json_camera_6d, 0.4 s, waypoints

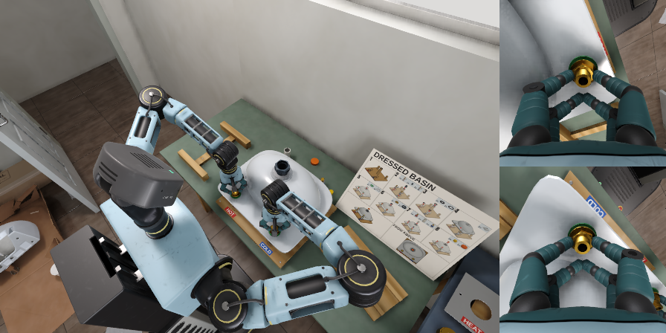R 91 209 914, 7 59 81, -99 -2 10, 22, tips 19 -20 130, 19 19 130, -19 5 126, -19 -6 127. L -63 84 1018, 8 58 81, -97 23 -7, 23, tips 19 20 130, 19 -19 131, -19 -5 127, -19 6 127. Base. Camera 1013, -7 -58 -81
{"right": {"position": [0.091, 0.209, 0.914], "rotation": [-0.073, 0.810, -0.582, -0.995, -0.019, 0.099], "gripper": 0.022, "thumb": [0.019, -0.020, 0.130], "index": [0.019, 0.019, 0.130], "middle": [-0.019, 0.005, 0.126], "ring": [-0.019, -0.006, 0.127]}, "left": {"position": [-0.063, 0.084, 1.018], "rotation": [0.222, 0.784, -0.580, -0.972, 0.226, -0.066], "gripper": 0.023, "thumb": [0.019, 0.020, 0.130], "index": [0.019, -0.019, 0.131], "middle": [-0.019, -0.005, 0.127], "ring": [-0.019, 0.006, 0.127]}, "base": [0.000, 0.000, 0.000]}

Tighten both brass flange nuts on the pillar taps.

{"right": {"position": [0.101, 0.212, 0.912], "rotation": [-0.593, 0.675, -0.438, -0.802, -0.448, 0.395], "gripper": 0.007, "thumb": [0.019, -0.001, 0.122], "index": [0.019, -0.012, 0.116], "middle": [-0.019, -0.011, 0.117], "ring": [-0.019, 0.010, 0.118]}, "left": {"position": [-0.053, 0.085, 1.018], "rotation": [-0.340, 0.780, -0.525, -0.937, -0.237, 0.256], "gripper": 0.008, "thumb": [0.019, 0.005, 0.125], "index": [0.019, 0.009, 0.118], "middle": [-0.019, 0.008, 0.120], "ring": [-0.019, -0.006, 0.120]}, "base": [0.000, 0.000, 0.000]}
